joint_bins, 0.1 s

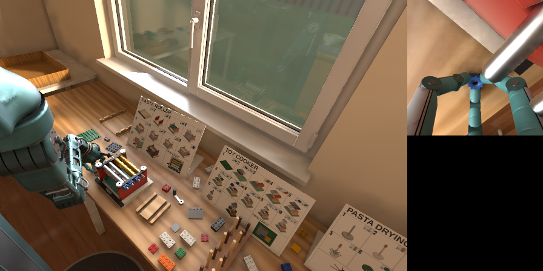R joints -79 15 81 -33 -74 -121, 215 405 16, -1 0 -100, -92 -39 1, 18, tips 0 -17 152, 15 9 152, -15 8 152. Torso joints 654. Base. Camera 161 -458 918, 49 58 -64, 81 -57 10

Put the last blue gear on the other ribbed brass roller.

129 127 135 131 124 127 6 128 128 128 128 128 128 128 128 128 128 128 128 128
